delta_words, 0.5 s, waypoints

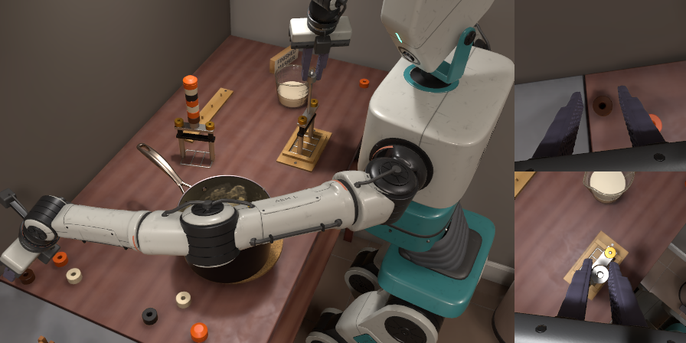R 134 705 1069, -3 95 31, 99 0 11, 22. L -486 889 641, -52 83 22, 40 0 92, 48. Base. Camera 941, 0 69 72, 100 0 0

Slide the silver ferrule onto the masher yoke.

R down 92 tipaway 0 close 21 L down 25 B500500500
